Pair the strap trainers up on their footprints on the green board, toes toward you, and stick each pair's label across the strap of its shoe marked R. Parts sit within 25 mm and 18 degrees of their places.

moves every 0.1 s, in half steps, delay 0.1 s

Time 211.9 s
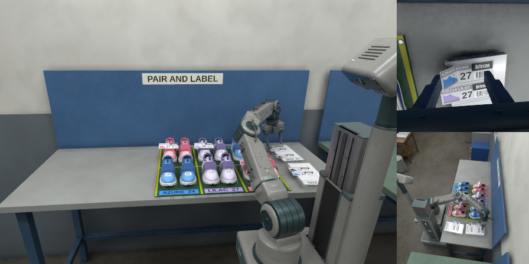C520 R611638578520598503597480514066e552593502

R516488502500500500468
hold
hold
hold
R496506499502500502488
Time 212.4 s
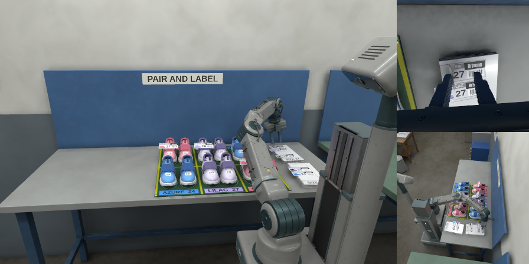C520 R614636579520598503597480514034e556593503

R486518499500500508500
R480526498499500514500
R480528498497500516500
R488518497497500512500
R494510499
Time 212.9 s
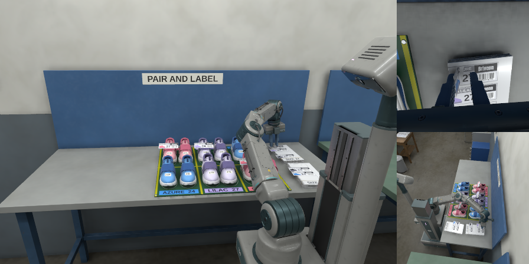C520 R610640578512599502598488514022e556593503

R500508500500500502497
hold
hold
hold
hold
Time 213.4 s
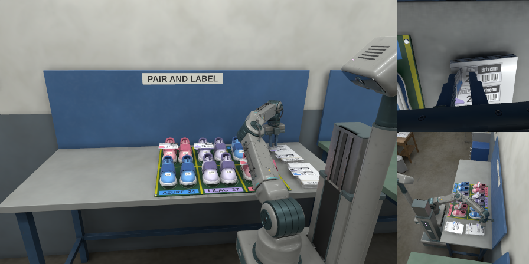C520 R609641578510600502599490514020e557593503

hold
R502502500500500500481
hold
hold
hold
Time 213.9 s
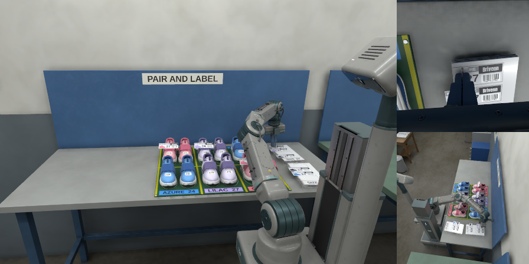C520 R610641578510600502599490514000e557593503

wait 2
R506484499502500490500
R514466501504500480500
R526452504508500471500
R539452507514502466500
R535442508521502468500e452488483
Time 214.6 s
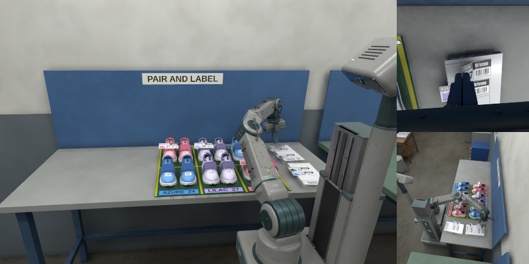C520 R614635579524597506596476513000e554592502

R524426501524502475500e452478475
R508402483518502485500e470462469
R494386464510500494500e482448461
R467390447507500497500e464444451
R438410437509502498500
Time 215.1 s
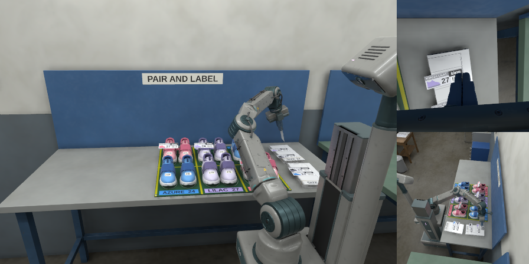C520 R616612575538590519591460507000e545584495

R408446434513504497500
R392478433517506496500e373476406
R382500433519506496500e366494401
R380502432521506497500e374506396
R380502432521504498500e385514392
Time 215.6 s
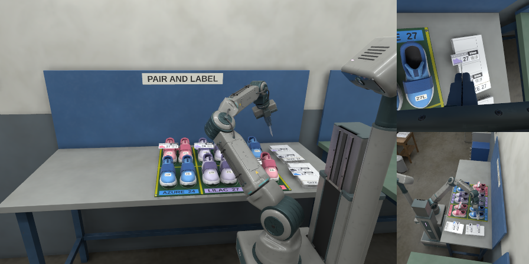C520 R592602558542586530590457498000e520575474

R379502434521504498500e395526391
R379502434519504498500e404538390
R381504437519506496500e411550394
R389526455517504498500e423562411
R406550479515504499500e438568437
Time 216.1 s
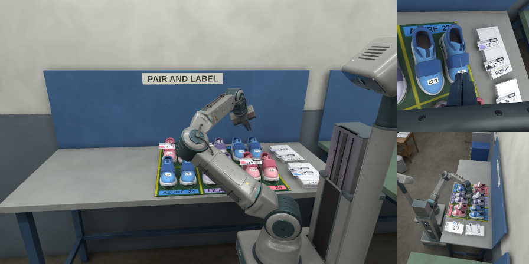C520 R562602542545577544589457486000e494582446

R441560505508502500500
R473550519
R496532518500500500500
hold
hold
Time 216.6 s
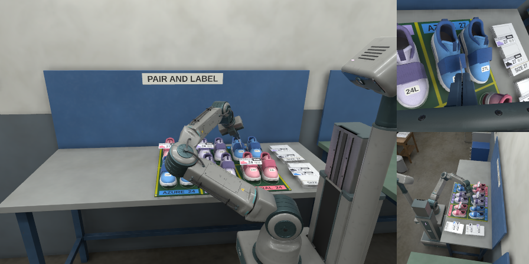C520 R552614543546575548589457482000e485593439

hold
hold
R501520523502508492500
R503540542501512488500
R501544543499502504500e504518538
R501524525498486528500e529448515
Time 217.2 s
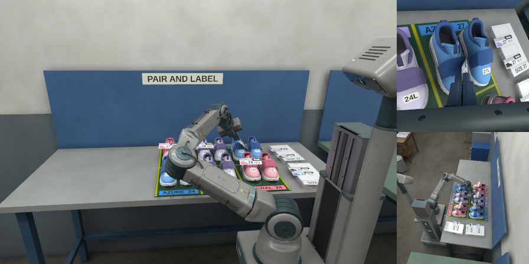C520 R552618547551573546586453479000e484598443

R501510513499474543500e551400499
R497510512498472545500e566390500
R498514510499474543500e569402505
R496514509499476541500e571414512
R498514510497478540500e576424517
